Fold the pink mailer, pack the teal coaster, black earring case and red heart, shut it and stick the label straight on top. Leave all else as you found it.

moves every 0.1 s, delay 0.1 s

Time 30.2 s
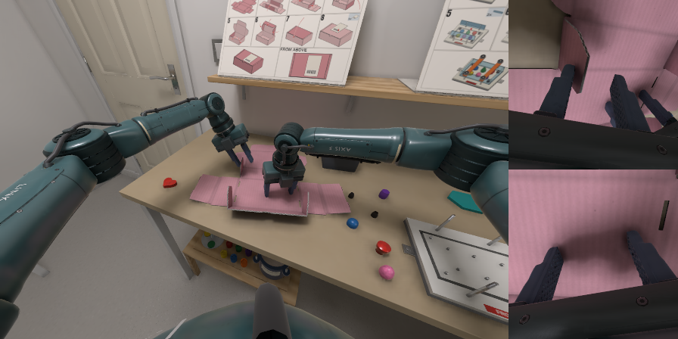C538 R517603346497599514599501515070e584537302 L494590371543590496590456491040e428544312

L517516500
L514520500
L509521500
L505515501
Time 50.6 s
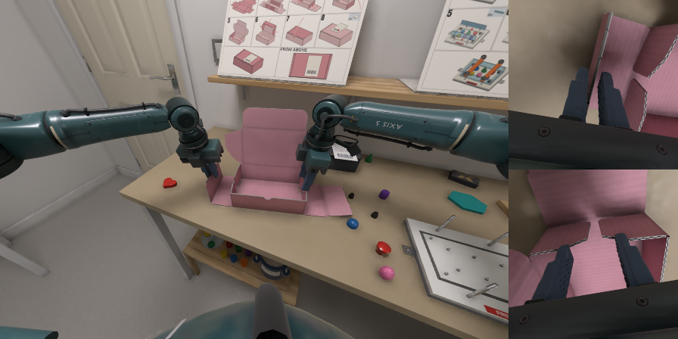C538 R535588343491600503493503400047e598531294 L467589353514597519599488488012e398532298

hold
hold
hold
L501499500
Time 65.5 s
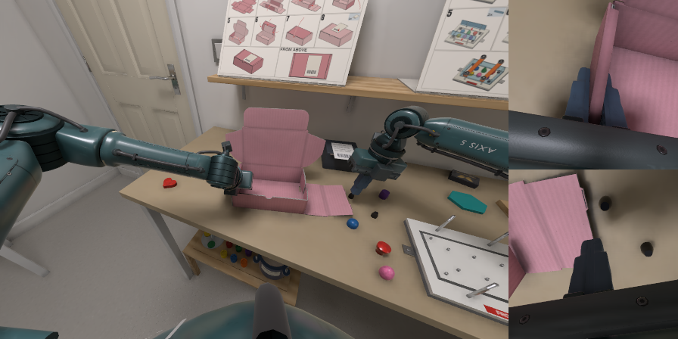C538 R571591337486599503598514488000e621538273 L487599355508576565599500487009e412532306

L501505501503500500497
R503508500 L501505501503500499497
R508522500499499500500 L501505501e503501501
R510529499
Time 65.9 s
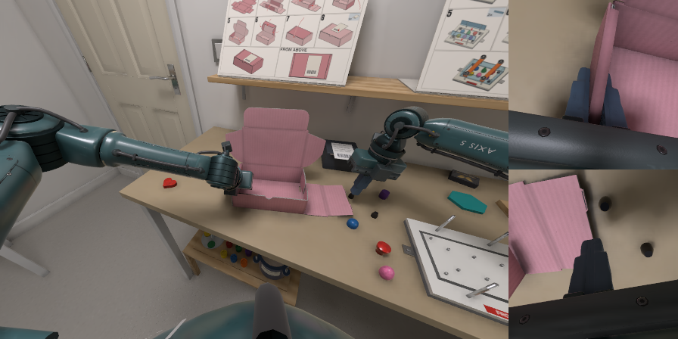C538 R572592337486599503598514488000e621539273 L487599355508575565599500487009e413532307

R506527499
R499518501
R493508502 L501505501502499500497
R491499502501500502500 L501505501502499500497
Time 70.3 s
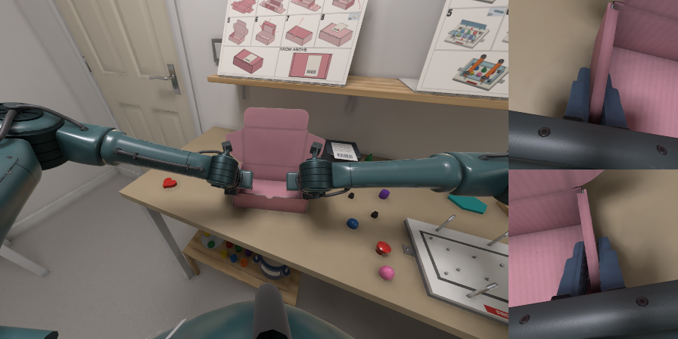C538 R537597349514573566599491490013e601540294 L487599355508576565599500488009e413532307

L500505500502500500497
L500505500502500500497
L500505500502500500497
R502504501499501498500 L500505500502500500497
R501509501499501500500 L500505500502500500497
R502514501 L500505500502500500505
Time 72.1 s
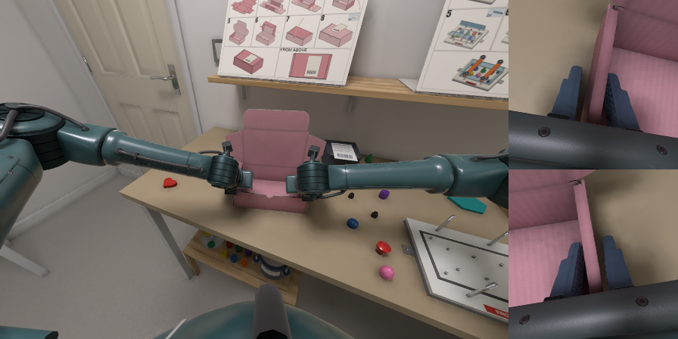C538 R538600350517575564599487490022e599541295 L487599356508575565599500488025e413532307

R505511501501501493500
R505511501501501493500
hold
hold
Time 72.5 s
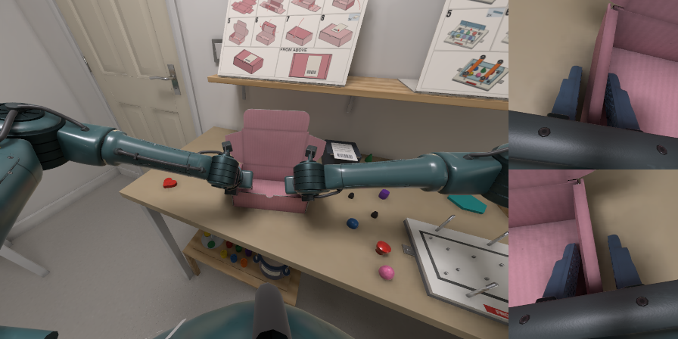C538 R539600349522574563597480489032e598540296 L487599356508575565599500488025e413532307

hold
hold
R500498502503500504503 L498495500502500504507
R498484502504500510500 L496483500503500507510
R497465503505501512500 L499467500503500503500
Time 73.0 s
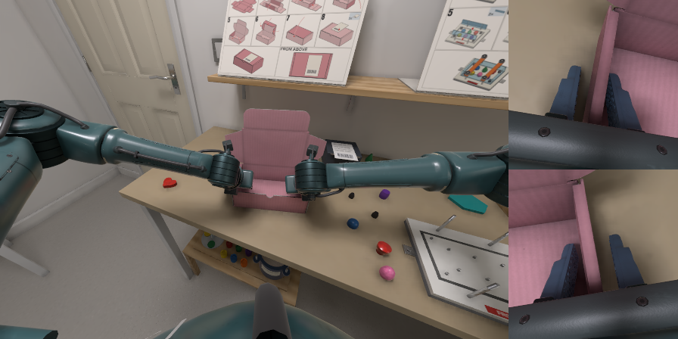C538 R539599349519575563598484489035e598540295 L486598355504575566599505488032e414531306

R498455500504501511507 L500458498500499497503e493478492
R511461497502503508500 L491463495496499495500e481478486
R527472494500505506509 L479471490493499496504
R540483492498508504500 L466480484490499498500
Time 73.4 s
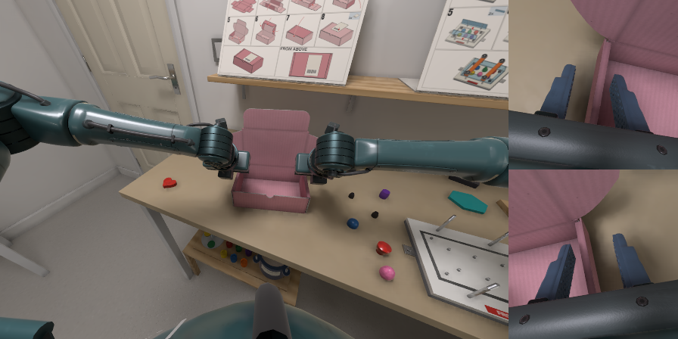C538 R544581348510575565599500484051e609533286 L482580353506578563599500489042e407521301

R549490490498510502509e528495470 L457487480488499500504
R553495489497511502500 L454490479486499501500
R553496489497511502509 L453491479486498502503
R553496489497511502500 L453491478486498502500
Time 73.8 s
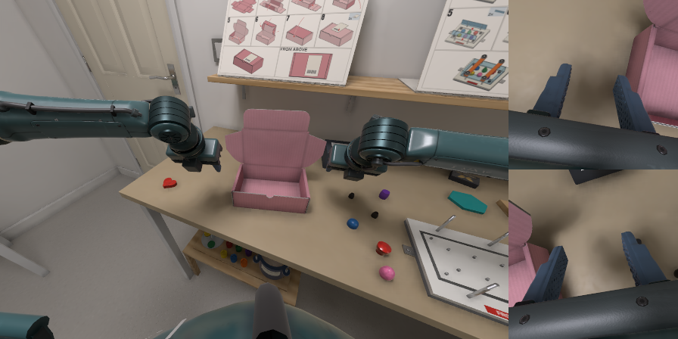C538 R563578345517578561596503471064e618533276 L465576345505587549600499491049e394520291

R554497488497511501510 L453490478486499502500
R554498488497512501500 L453490478486499501500e475504469
R553498488497512502510 L456491480487498501500
R553499488496511502500 L472495488491499501500
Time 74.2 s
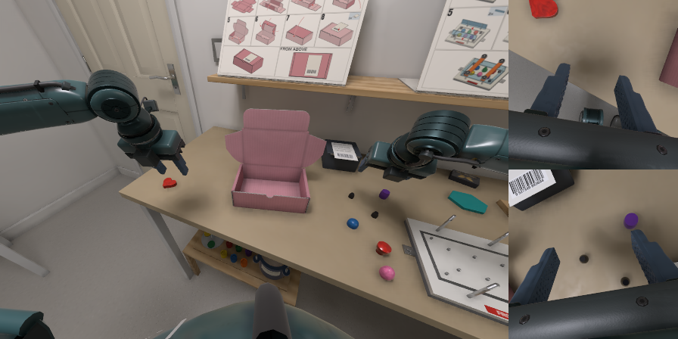C538 R587576340525581554589503455082e628535261 L444571335503595531600499493049e381522278

R553500488496511502510 L490499496
R553502488497512502500
R553502488497512502509
R553504488497512502500
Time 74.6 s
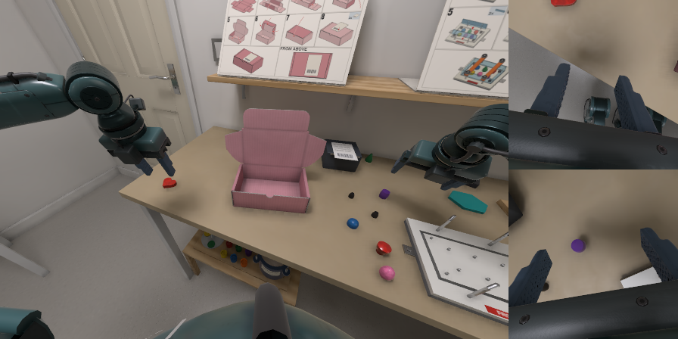C538 R610576335530584545580503440101e633537248 L440570333502597526600499493049e378523274

R552506487497512501500
R552508487496512501500
R551511488496512502500
R550515488497513502500
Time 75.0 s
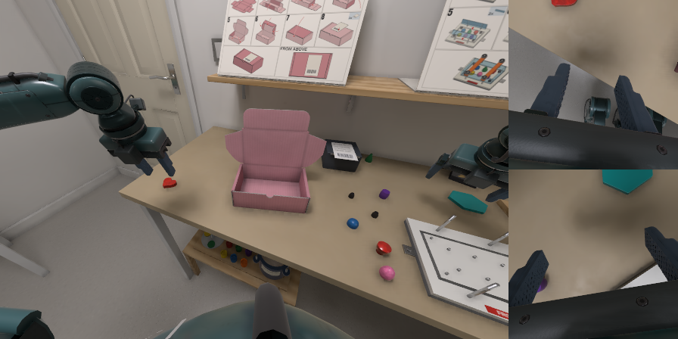C538 R636579330535588533566501425105e634540239 L440570333502597526600499493049e378523274

R546517488497512502500
R528511492498508501500
R509504497
L500500500
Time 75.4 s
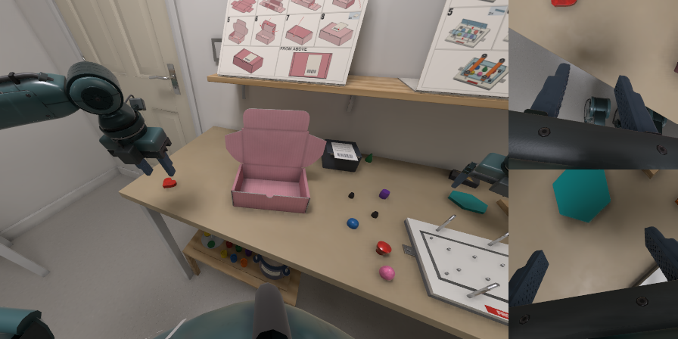C538 R649584327537589526556500417105e635541237 L440570333502597526600500493049e378523274

hold
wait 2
R499499500
hold
hold
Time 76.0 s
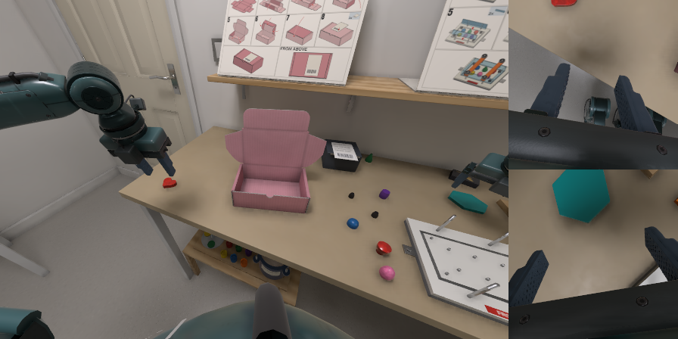C538 R648584327537589526556500417105e635541237 L440570333502597526600500493049e378523274

hold
R514513512499499502500e498496512
R528527524497498504500e495496527
R531532527496498505500e493498534
R527529523496499506492
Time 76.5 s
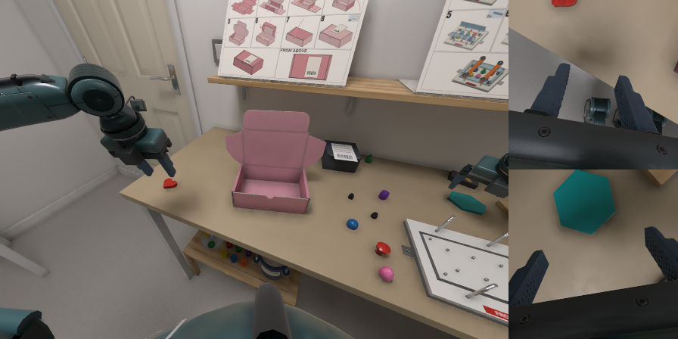C538 R656592333533591523558500418105e633540247 L440570333502597526600500493049e378523274

R520526517495499508500
R514524511494499510500
R507514506496500506500
R502504502498500502500
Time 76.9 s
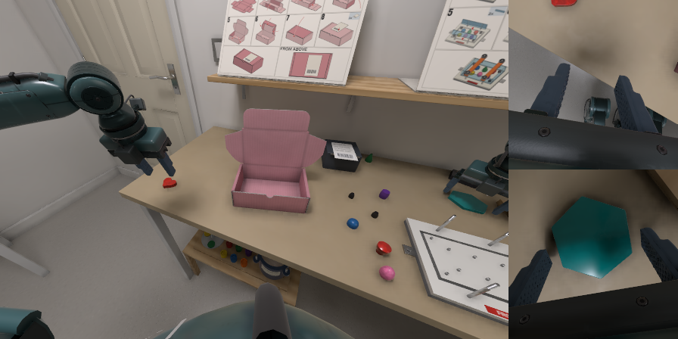C538 R664602340521596516559501419097e628542260 L440570333502597526600500493049e378523274

hold
R500500500500500500490
hold
hold
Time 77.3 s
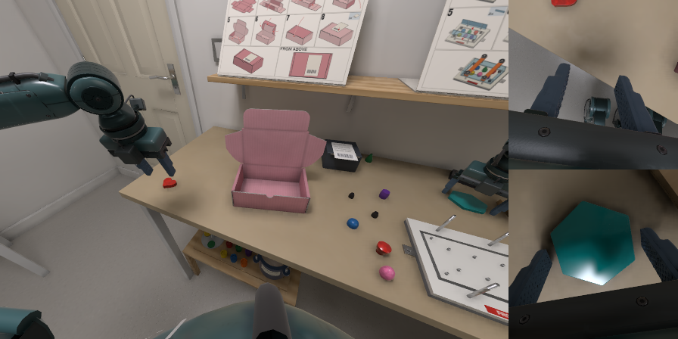C538 R664603340521597515559500419097e628542261 L440570333502597526600500493049e378523274

hold
R501500500500500500489
hold
hold
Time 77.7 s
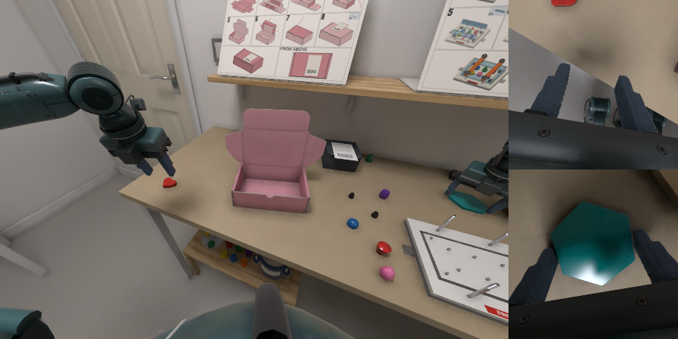C538 R664603340521597515559500419079e628542261 L440570333502597526600500493049e378523274

hold
R499500500500500500496
hold
R500500500
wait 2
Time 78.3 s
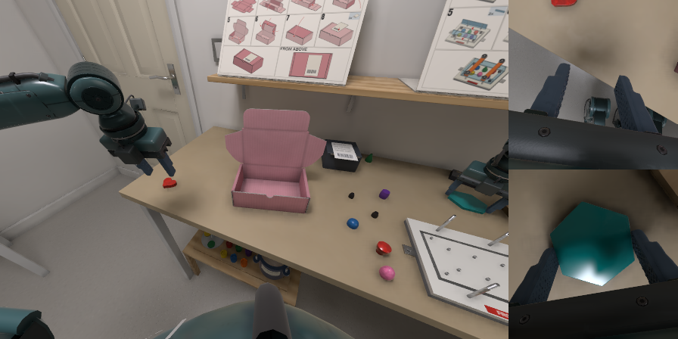C538 R664603340521597515559500419079e628542261 L440570333502597526600500493049e378523274

R493486495504500494500
R485471489508500489500
R476465483508500490500
R469468480505500493500
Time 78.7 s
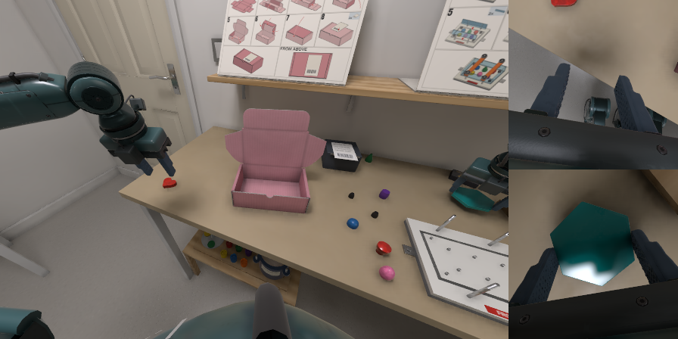C538 R658593336532592524559501419079e633540248 L440570333502597526600500493049e378523274

R463471482503498496500
R459473486501497498500
R455477493499495499500
R452481499498492501500
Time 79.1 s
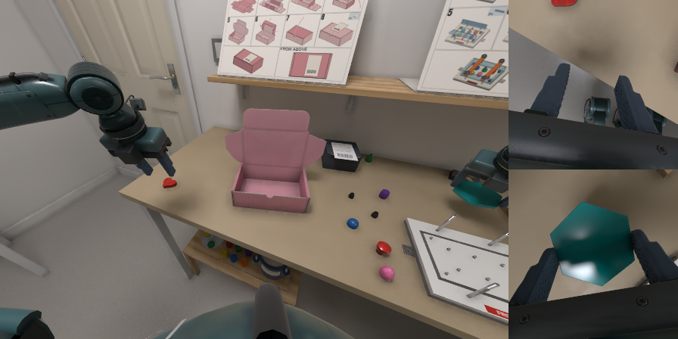C538 R643582329536589528561500421079e634540240 L440570333502597526600500493049e378523274

R449483503497490502500
R447486504497490502500
R446490504498491501500e496490517
R446492503498490501500
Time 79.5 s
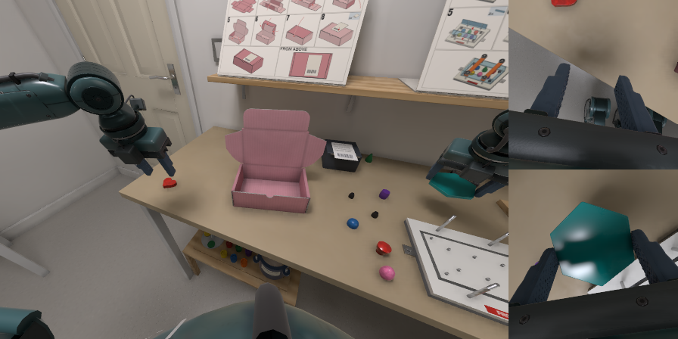C538 R621575330530591529571499430079e634538244 L440570333502597526600500493049e378523274

R446493503497490502500
R446496503497490502500
R446498504498491502500
R446499503498491502500
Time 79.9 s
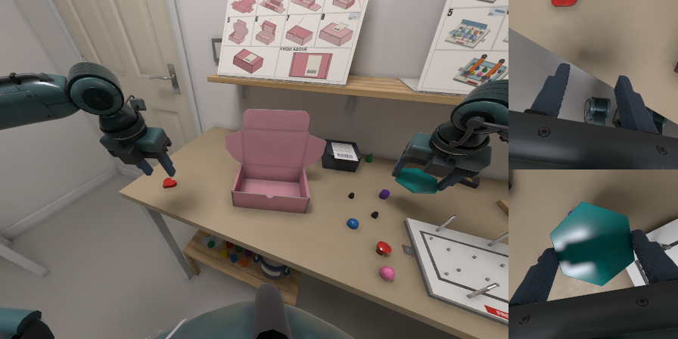C538 R598573330524592530581498441079e631534253 L440570333502597526600500493049e378523274

R446499503498490502500e485488529
R446500503498490501500
R446501503498490501500
R446503503498490502500
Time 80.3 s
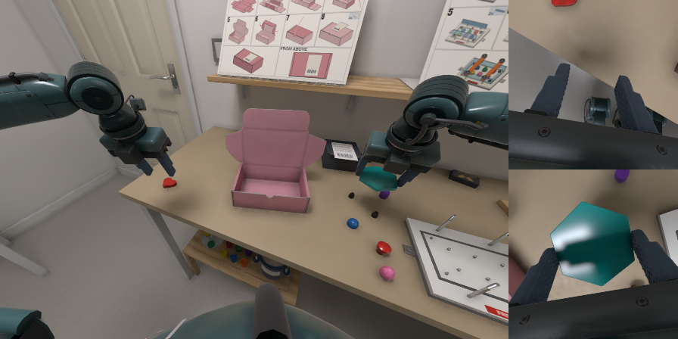C538 R574573331519594530589497454079e624529266 L440570333502597526600500493049e378523274

R446503503498491502500
R447502503498491502500
R446503503498490502500e470493530
R446504503498490502500e467493529
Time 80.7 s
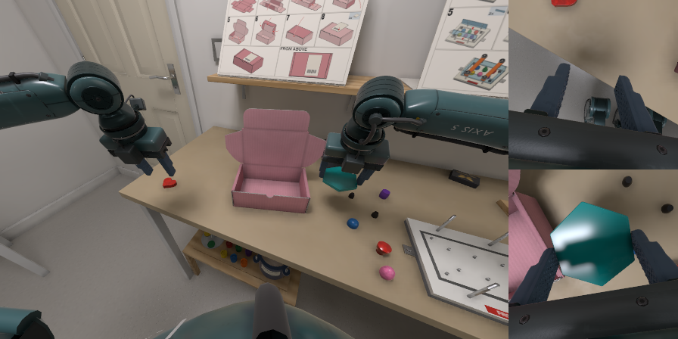C538 R551574332512595529594498467079e613527281 L440570333502597526600500493049e378523274

R446504503498491501500
R447505502498491501500
R447504502498490502500
R450503502499491502500
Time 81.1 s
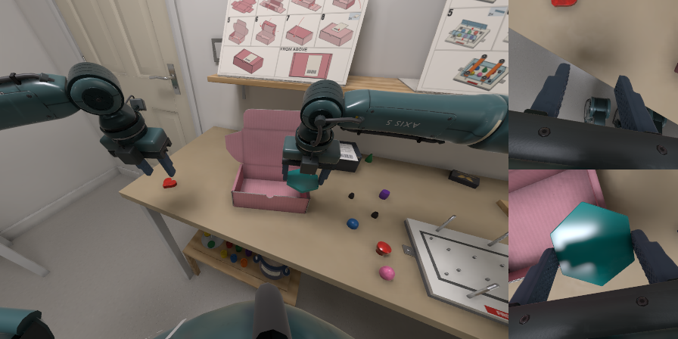C538 R527576332507596527598499481079e597525293 L440570333502597526600500493049e378523274

R469502502499495501500
R490501501
R500500500
hold
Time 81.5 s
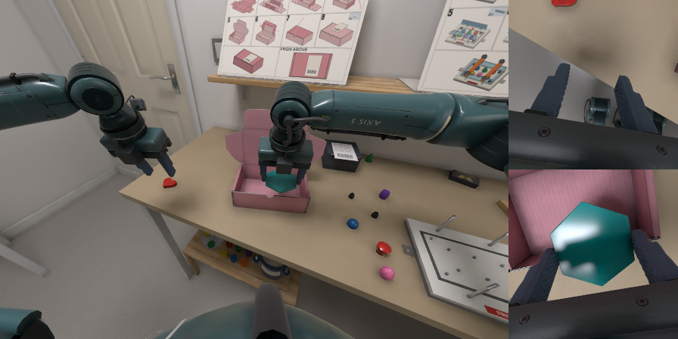C538 R516577333504597526599500487079e587525299 L440570333502597526600500493049e378523274

hold
hold
R502500500
hold
hold
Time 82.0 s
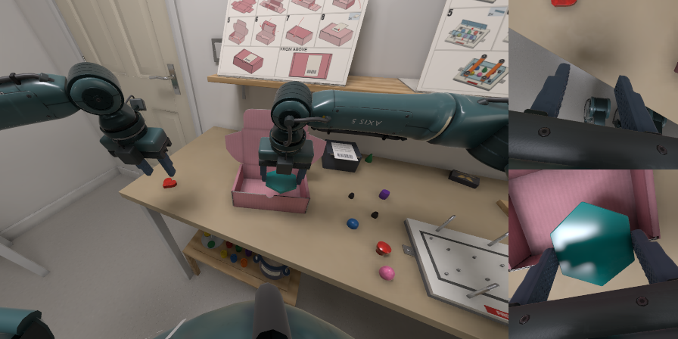C538 R516577333503597526599500487079e587526298 L440570333502597526600500493049e378523274

hold
R504506518500501500500
R506513534500502500500
R506524532
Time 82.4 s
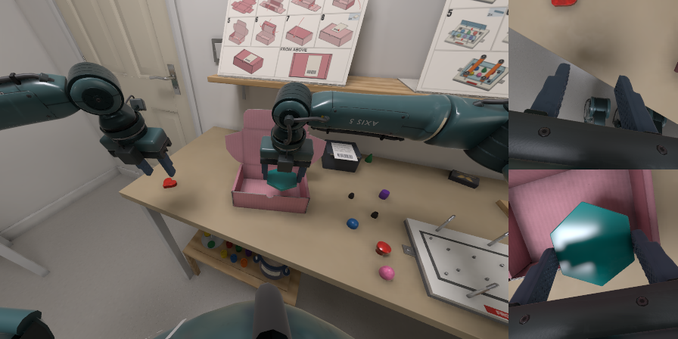C538 R517579338504597525599500486079e587526299 L440570333502597526600500493049e378523274

R503532521501501500500
R502538511
R501539506
R501533502
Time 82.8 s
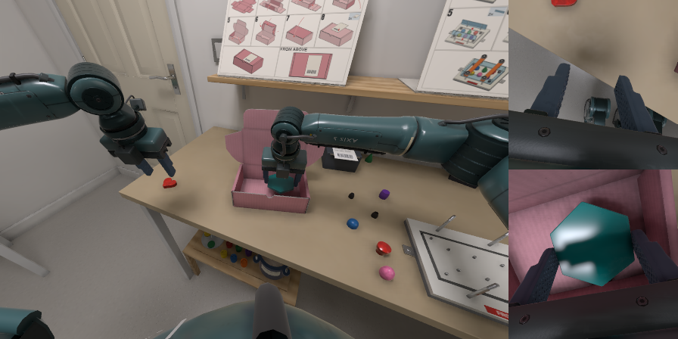C538 R518593346504597526599500484079e585534301 L440570333502597526600500493049e378523274

R500524501500500500510
R500513500500500500505
R500504500500500500509
hold
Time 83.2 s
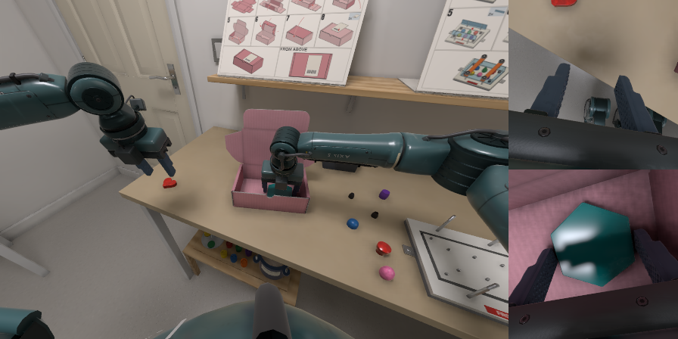C538 R518602346504597526599500484084e584539302 L440570333502597526600500493049e378523274

hold
hold
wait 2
R500486500 L483504514498498500507
R500472500 L467509529495496500513
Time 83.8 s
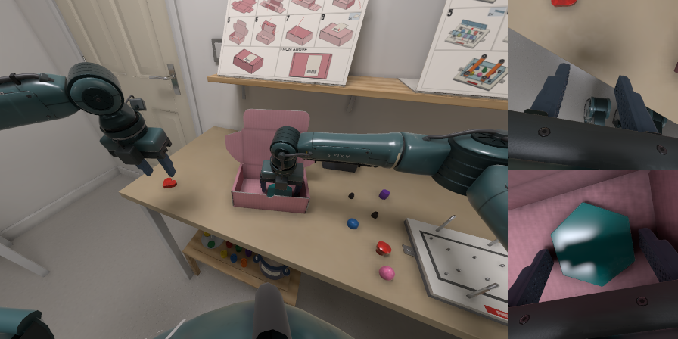C538 R518602347504597526599500484093e584539302 L440570333502597526600500493049e378523274

R499466500 L460512534494496500500
R500467500500500500503 L461511534495496501508
R500468500 L460510534495496501500
R500471500 L460510534494496500500e510499514
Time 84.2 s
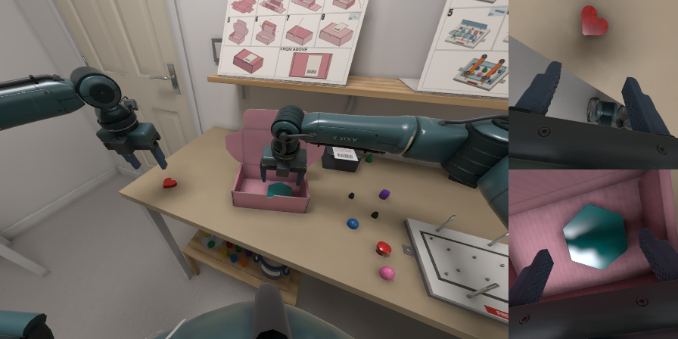C538 R518589346504596526599500485095e585533301 L424574346501598518600499499069e379526276

R500482500e499488498 L460511534494496500500
R500494500 L464509532495496501500
L478506519
L492502507
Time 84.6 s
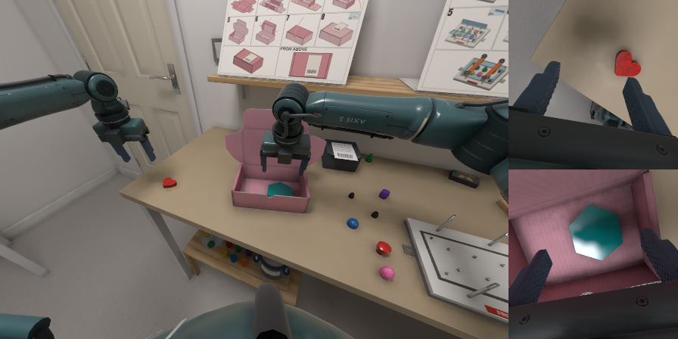C538 R519580347504596526599500484096e585528300 L407579361500600509600499505069e384526284

R500500499
hold
hold
hold
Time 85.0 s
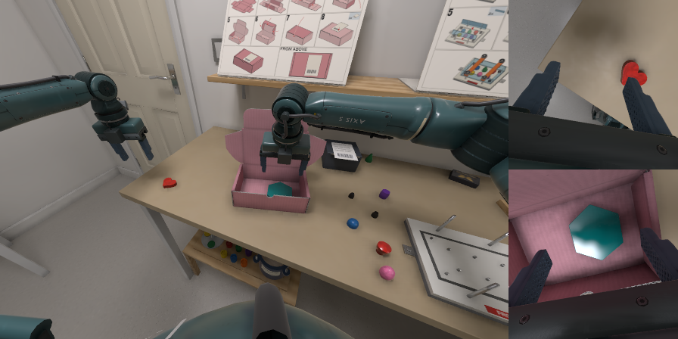C538 R518580346504596526599500484096e584528300 L405579362499600509600500506069e385527285

B499498501
B498493503
B497487505
B495480508
B494475510
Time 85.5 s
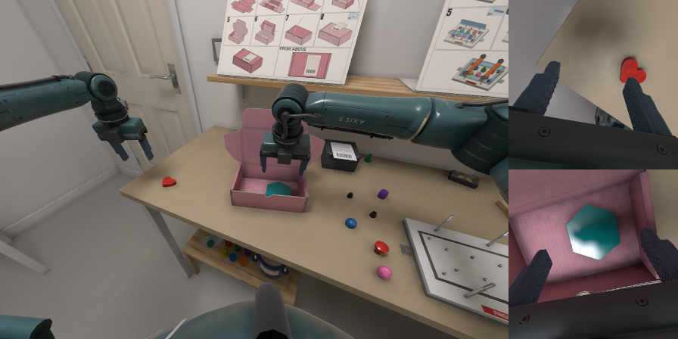C538 R519580346504596526599500484096e585528300 L405579362499600509600500506069e385526285

B493470512
B493468513
B492466513
B492467513
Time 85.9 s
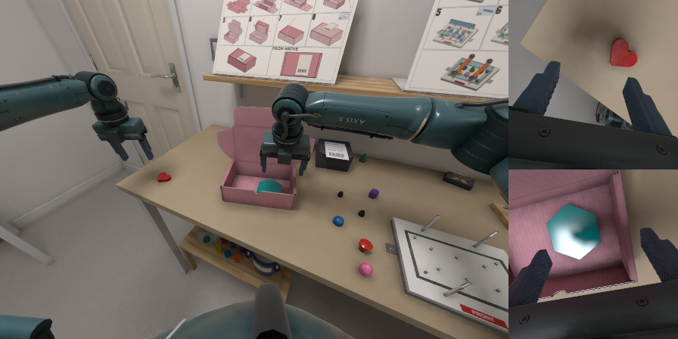C538 R518580346504596526599500484096e584528300 L405579362499600509600500506069e385526285

B492468513
B493472512
B494476509
B496482507
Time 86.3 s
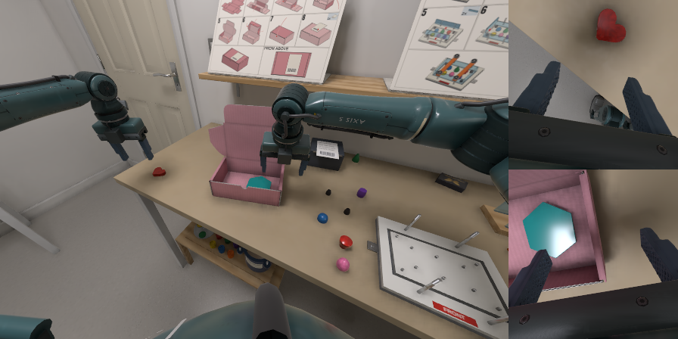C538 R518580346504596526599500484096e584528300 L405579362499600509600500506069e385526285

B498488505
hold
hold
hold
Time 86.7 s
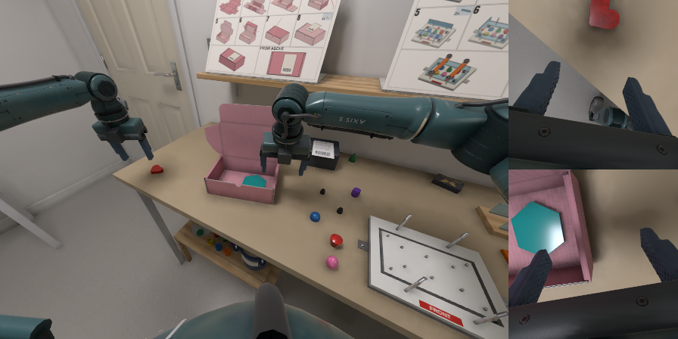C538 R518580346504596526599500484096e584528300 L405579362499600509600500506069e385526285

hold
hold
R523500501502503498500
R546500502505506497500
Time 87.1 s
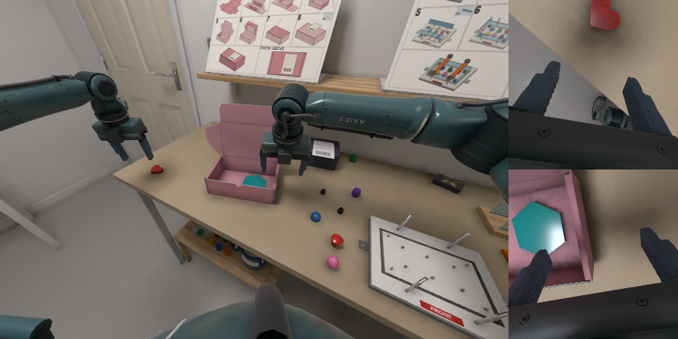C538 R518580346504596526599500484096e584528300 L405579362499600509600500506069e385526285

R555499502506508497500
R554499502506508496500
R553499502506508496500
R554499501506508496500
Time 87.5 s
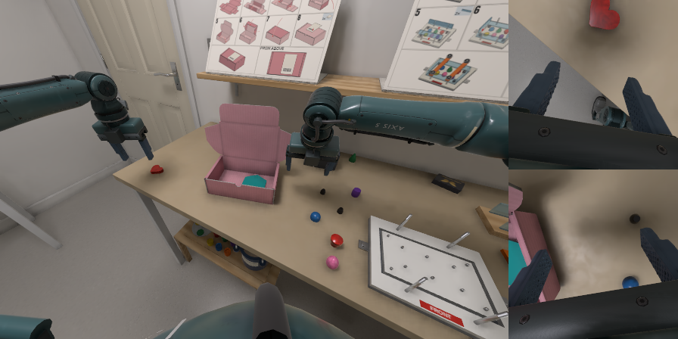C538 R540580348512594533597497474096e599528293 L405579362499600509600500506069e385526285

R554499501505508496500
R554500501505508496500
R554500501506507496500
R554499501506507496500
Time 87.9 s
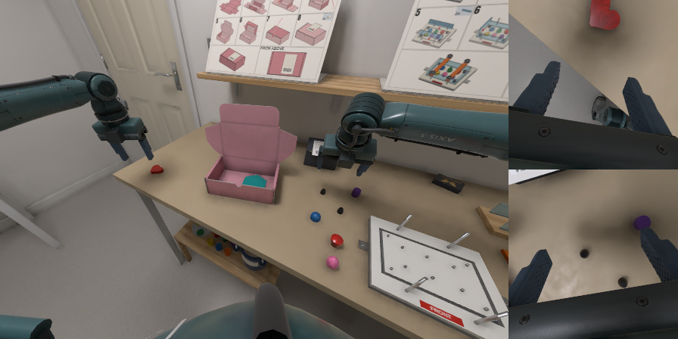C538 R566580349522589540592495461096e615530279 L405579362499600509600500506069e385526285

R554499501506508496500e520501474
R554499501506509496500
R554500500506508496500
R554500500506508495500
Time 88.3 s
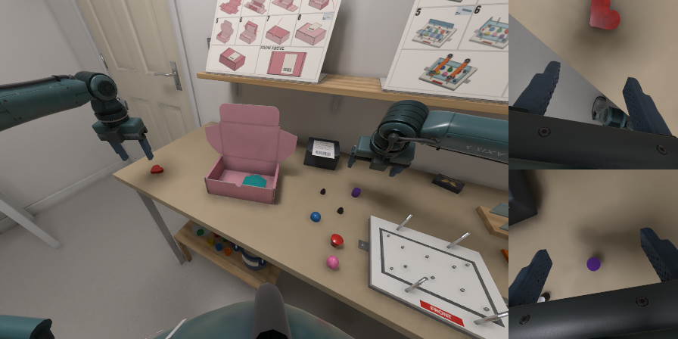C538 R587579350531584544587494451096e622531271 L405579362499600509600500506069e385526285

R554500500506509495500
R554500500506509496500
R554500499506508496500
R554500499507508496500
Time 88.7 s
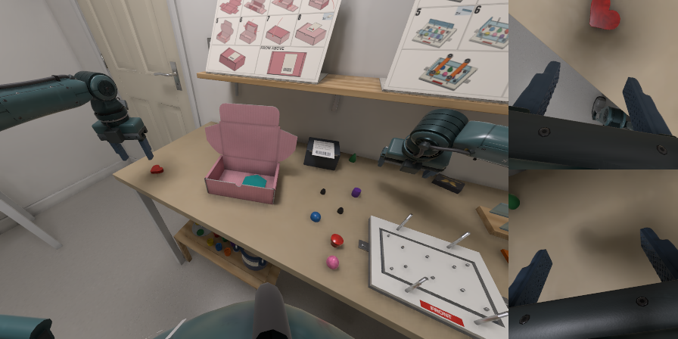C538 R614579350543577547579494439096e629535258 L405579362499600509600500506069e385526285

R554499499507509495500
R553499499507509495500
R553500500507509495500
R553503501507509495500e502501493
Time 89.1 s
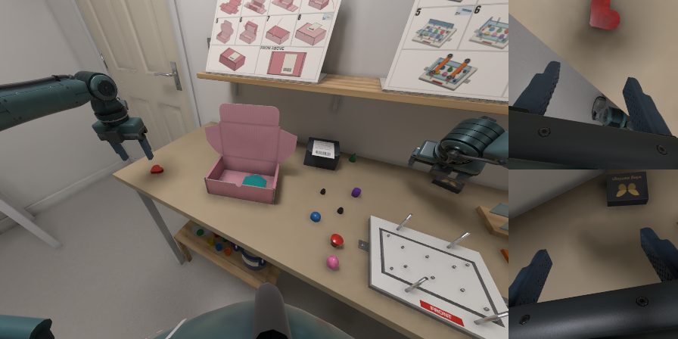C538 R637579350554569549570496428096e632538252 L405579362499600509600500506069e385526285

R552507502507509496500
R548508503506508496500
R530507502504505497500
hold
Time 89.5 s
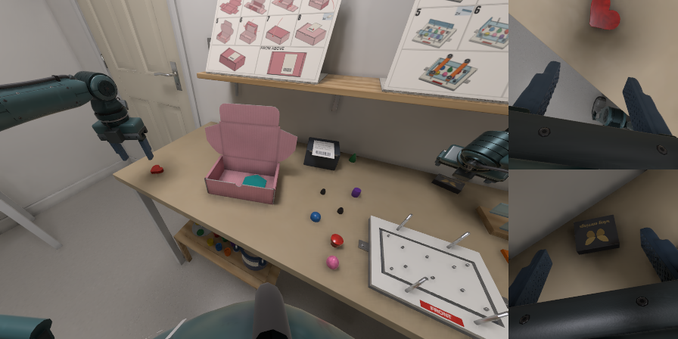C538 R657582352563562547561499420096e632539251 L405579362499600509600500506069e385526285

R500500500
hold
hold
hold
R498500500
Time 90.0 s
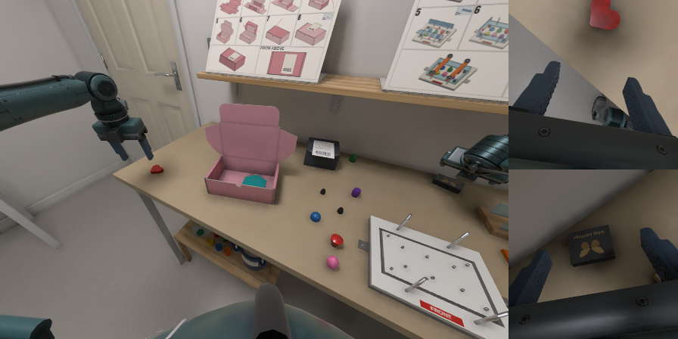C538 R659582352564560548560500420096e632539251 L405579362499600509600500506069e385526285

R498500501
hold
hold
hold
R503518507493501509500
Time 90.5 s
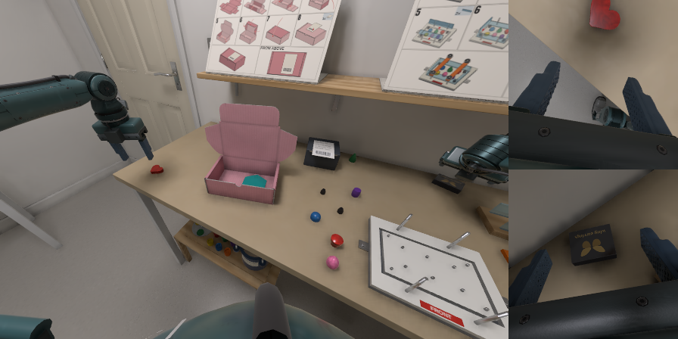C538 R659582352564560548560500420096e632539252 L405579362499600509600500506069e385526285

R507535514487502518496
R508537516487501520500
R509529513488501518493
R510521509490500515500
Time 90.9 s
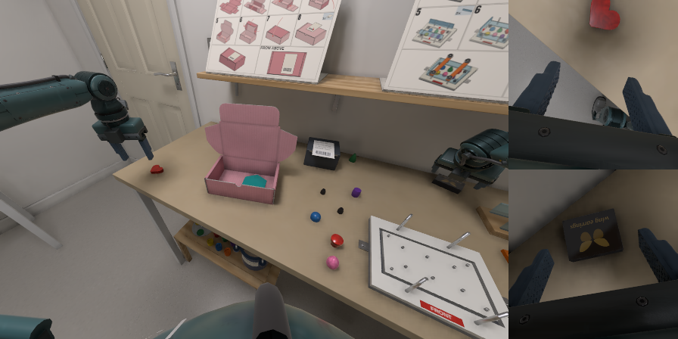C538 R661594357551578536558500419092e627540262 L405579362499600509600500506069e385526285

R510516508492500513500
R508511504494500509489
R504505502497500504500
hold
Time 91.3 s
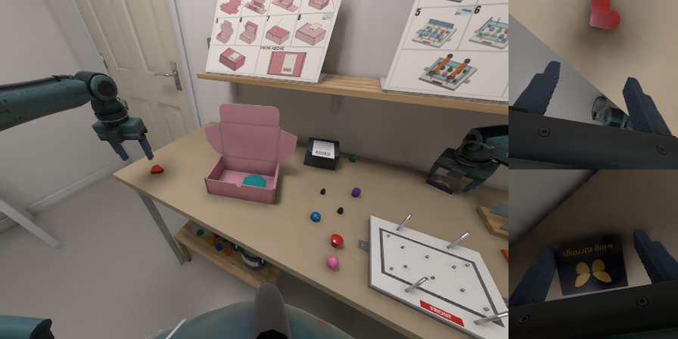C538 R665602361535590525558500419078e618544278 L405579362499600509600500506069e385526285

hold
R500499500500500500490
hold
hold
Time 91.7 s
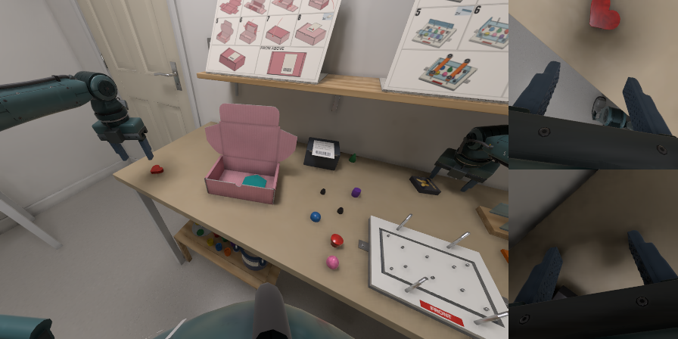C538 R666602361534591524558500419066e617544279 L405579362499600509600500506069e385526285

hold
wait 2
R500492499504498494505
R498484498509496488500
R494481496510494487508
